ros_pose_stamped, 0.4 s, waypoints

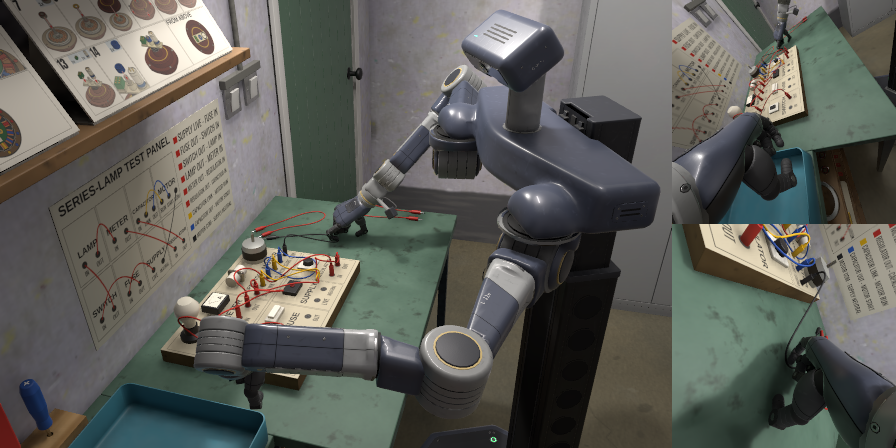R 314 -464 -1, 5 -31 -95, 98 18 0, 32, tips 16 14 108, 15 80 109, 6 43 74, -10 40 67, -22 39 60. L 554 259 159, 0 0 -100, 8 100 0, 10, tips 18 -30 106, 18 -65 108, 6 -44 75, -10 -40 66, -21 -39 59. Base. Camera 475 968 874, -8 -86 -50, -99 12 -5
right_pose: {position: {x: 0.3142, y: -0.4641, z: -0.0005}, orientation: {x: 0.632, y: 0.759, z: -0.102, w: 0.120}}
right_gripper: {position: 0.0323}
right_thumb: {thumb_x: 0.0157, thumb_y: 0.0143, thumb_z: 0.1085}
right_index: {index_x: 0.0155, index_y: 0.0798, index_z: 0.1088}
right_middle: {middle_x: 0.0059, middle_y: 0.0434, middle_z: 0.0740}
right_ring: {ring_x: -0.0098, ring_y: 0.0402, ring_z: 0.0665}
right_little: {little_x: -0.0217, little_y: 0.0391, little_z: 0.0597}
left_pose: {position: {x: 0.5541, y: 0.2586, z: 0.1586}, orientation: {x: -0.041, y: -0.999, z: 0.001, w: 0.001}}
left_gripper: {position: 0.0096}
left_thumb: {thumb_x: 0.0178, thumb_y: -0.0298, thumb_z: 0.1061}
left_index: {index_x: 0.0177, index_y: -0.0649, index_z: 0.1076}
left_middle: {middle_x: 0.0059, middle_y: -0.0439, middle_z: 0.0745}
left_ring: {ring_x: -0.0097, ring_y: -0.0399, ring_z: 0.0661}
left_little: {little_x: -0.0213, little_y: -0.0387, little_z: 0.0592}
base: {forward: 0.0000, left: 0.0000, turn_left: 0.000}

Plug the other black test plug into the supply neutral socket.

right_pose: {position: {x: 0.3017, y: -0.4661, z: -0.0010}, orientation: {x: 0.632, y: 0.759, z: -0.102, w: 0.119}}
right_thumb: {thumb_x: 0.0152, thumb_y: 0.0142, thumb_z: 0.1082}
right_index: {index_x: 0.0151, index_y: 0.0803, index_z: 0.1089}
right_middle: {middle_x: 0.0062, middle_y: 0.0434, middle_z: 0.0748}
right_ring: {ring_x: -0.0099, ring_y: 0.0404, ring_z: 0.0678}
right_little: {little_x: -0.0215, little_y: 0.0392, little_z: 0.0592}
left_pose: {position: {x: 0.5540, y: 0.2584, z: 0.1591}, orientation: {x: -0.041, y: -0.999, z: 0.001, w: 0.001}}
left_gripper: {position: 0.0099}
left_thumb: {thumb_x: 0.0176, thumb_y: -0.0288, thumb_z: 0.1062}
left_index: {index_x: 0.0177, index_y: -0.0648, index_z: 0.1075}
left_middle: {middle_x: 0.0056, middle_y: -0.0434, middle_z: 0.0752}
left_ring: {ring_x: -0.0097, ring_y: -0.0400, ring_z: 0.0662}
left_little: {little_x: -0.0209, little_y: -0.0392, little_z: 0.0588}
base: {forward: -0.0003, left: -0.0001, turn_left: 0.000}
